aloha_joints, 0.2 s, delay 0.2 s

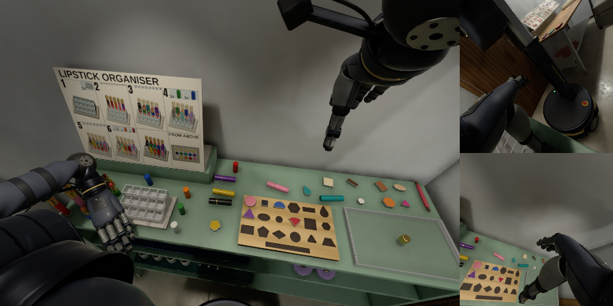R joints 147 19 -114 116 101 -67 90, 441 -13 415, 0 0 -100, 100 0 0, 96, tips 15 -12 123, 21 106 124, 4 106 125, -13 107 122, -28 104 102. L joints -41 64 17 96 110 -99 -127, 186 420 29, -13 -26 -96, 47 83 -29, 96, tips 16 37 106, 21 -130 106, 4 -131 108, -13 -131 105, -31 -125 83. Torso joints 753. Base. Camera 121 32 641, 60 27 -75, 41 -91 0
[-0.707, 1.111, 0.292, 1.682, 1.920, -1.724, -2.221, 1.00, 0.016, 0.037, 0.106, 0.021, -0.130, 0.106, 0.004, -0.131, 0.108, -0.013, -0.131, 0.105, -0.031, -0.125, 0.083, 2.564, 0.328, -1.992, 2.016, 1.755, -1.164, 1.579, 1.00, 0.015, -0.012, 0.123, 0.021, 0.106, 0.124, 0.004, 0.106, 0.125, -0.013, 0.107, 0.122, -0.028, 0.104, 0.102, 0.753, 0.000, 0.000, 0.000]

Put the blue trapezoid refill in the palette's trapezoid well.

[-0.823, 1.085, 0.370, 1.707, 1.912, -1.727, -2.252, 1.00, 0.016, 0.035, 0.108, 0.021, -0.130, 0.107, 0.004, -0.131, 0.108, -0.013, -0.131, 0.105, -0.030, -0.125, 0.083, 2.563, 0.327, -1.993, 2.016, 1.754, -1.163, 1.581, 1.00, 0.015, -0.012, 0.123, 0.021, 0.106, 0.124, 0.004, 0.106, 0.125, -0.013, 0.107, 0.122, -0.028, 0.104, 0.102, 0.753, 0.000, 0.000, 0.000]
